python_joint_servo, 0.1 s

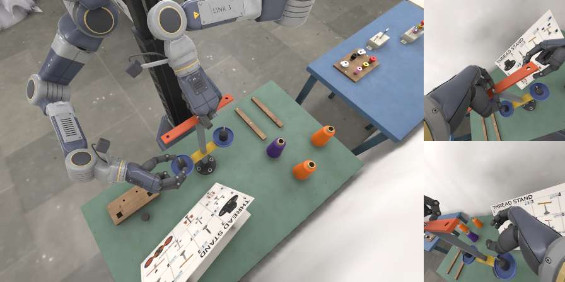R joints 96 52 -89 92 114 -58 1, 453 -259 327, 0 89 -45, 100 -1 -1, 36, tips 15 21 124, 24 72 125, 6 72 125, -10 40 66, -21 39 60. L joints -12 94 -84 88 57 -101 95, 413 -144 414, -1 -1 -100, -100 1 1, 9, tips 18 -30 106, 18 -63 108, 6 -45 64, -10 -42 58, -22 -41 53. Torso joints 692. Base. Camera 657 -281 900, -33 23 -92, 61 79 -1
right.servo_j([1.668, 0.902, -1.556, 1.614, 1.996, -1.006, 0.017])
right.gripper.move(0.036)
right.move_thumb(0.015, 0.021, 0.124)
right.move_index(0.024, 0.072, 0.125)
right.move_middle(0.006, 0.072, 0.125)
right.move_ring(-0.010, 0.040, 0.066)
right.move_little(-0.021, 0.039, 0.060)
left.servo_j([-0.217, 1.642, -1.461, 1.543, 0.999, -1.762, 1.658])
left.gripper.move(0.009)
left.move_thumb(0.018, -0.030, 0.106)
left.move_index(0.018, -0.063, 0.108)
left.move_middle(0.006, -0.045, 0.064)
left.move_ring(-0.010, -0.042, 0.058)
left.move_little(-0.022, -0.041, 0.053)
torso.move(0.692)
base.move(0.000, 0.000, 0.000)

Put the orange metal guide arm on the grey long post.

right.servo_j([1.675, 0.904, -1.563, 1.618, 1.984, -0.999, 0.023])
right.gripper.move(0.042)
right.move_thumb(0.015, 0.016, 0.124)
right.move_index(0.024, 0.077, 0.125)
right.move_middle(0.007, 0.077, 0.125)
right.move_ring(-0.010, 0.040, 0.065)
left.servo_j([-0.214, 1.642, -1.460, 1.544, 0.999, -1.762, 1.657])
left.gripper.move(0.006)
left.move_thumb(0.017, -0.031, 0.106)
left.move_index(0.018, -0.060, 0.107)
left.move_ring(-0.011, -0.042, 0.057)
left.move_little(-0.021, -0.040, 0.053)
